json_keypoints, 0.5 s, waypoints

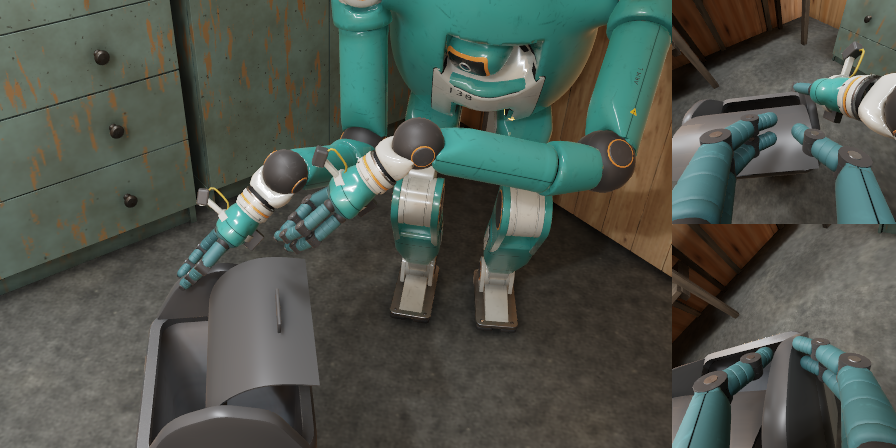R 541 -453 477, 47 -60 -64, -87 -22 -43, 24, tips 0 -20 146, 12 17 147, -12 25 146. L 555 -280 604, 22 -76 -61, -98 -17 -14, 15, tips 0 17 145, 12 -15 147, -12 -15 147. Camera 1411 -69 1312, -78 -13 -62, -16 99 0
{"right": {"points": [484.4, -380.7, 553.6, 560.4, -448.3, 486.3, 521.9, -458.2, 467.1], "thumb": [0.0, -20.2, 146.2], "index": [11.5, 17.1, 146.8], "middle": [-11.5, 25.0, 146.2]}, "left": {"points": [529.0, -188.7, 678.0, 538.0, -282.7, 602.0, 571.8, -276.9, 606.7], "thumb": [0.0, 16.6, 145.3], "index": [11.5, -15.0, 146.7], "middle": [-11.5, -15.0, 146.7]}}

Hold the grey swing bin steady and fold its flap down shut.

{"right": {"points": [484.4, -380.9, 553.4, 552.8, -450.4, 482.3, 529.2, -456.4, 470.6], "thumb": [0.0, -10.4, 142.8], "index": [11.5, 10.7, 145.0], "middle": [-11.5, 19.5, 145.7]}, "left": {"points": [528.9, -188.8, 678.0, 537.8, -282.8, 602.0, 571.9, -277.0, 606.7], "thumb": [0.0, 17.0, 145.0], "index": [11.5, -15.4, 146.8], "middle": [-11.5, -15.4, 146.8]}}
